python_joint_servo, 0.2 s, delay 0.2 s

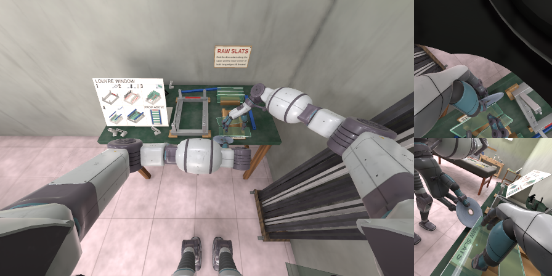R joints 69 37 -76 67 111 -73 -74, 675 -172 50, -20 1 -98, -10 99 3, 87, tips 21 3 154, 34 111 155, 9 110 154. L joints 59 16 -93 106 10 -94 -89, 559 -94 59, 97 4 -24, 25 -7 97, 1, tips 18 -46 153, 34 -65 154, 9 -70 155. Torso joints 556. Base. Head 0 54. Camera 112 5 726, 58 0 -81, 0 -100 0
right.servo_j([1.210, 0.644, -1.320, 1.171, 1.939, -1.282, -1.285])
right.gripper.move(0.087)
right.move_thumb(0.021, 0.003, 0.154)
right.move_index(0.034, 0.111, 0.155)
right.move_middle(0.009, 0.110, 0.154)
left.servo_j([1.033, 0.273, -1.628, 1.856, 0.175, -1.648, -1.546])
left.gripper.move(0.001)
left.move_thumb(0.018, -0.046, 0.153)
left.move_index(0.034, -0.065, 0.154)
left.move_middle(0.009, -0.070, 0.155)
torso.move(0.556)
base.move(0.000, 0.000, 0.000)
head.move(0.002, 0.951)

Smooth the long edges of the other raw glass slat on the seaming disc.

right.servo_j([1.196, 0.622, -1.323, 1.122, 1.948, -1.296, -1.323])
right.move_thumb(0.017, 0.008, 0.154)
right.move_index(0.034, 0.112, 0.155)
right.move_middle(0.008, 0.119, 0.156)
left.servo_j([1.032, 0.043, -1.620, 1.646, 0.164, -1.674, -1.547])
left.gripper.move(0.000)
left.move_thumb(0.018, -0.073, 0.142)
left.move_index(0.031, -0.055, 0.149)
left.move_middle(0.007, -0.046, 0.140)
torso.move(0.554)
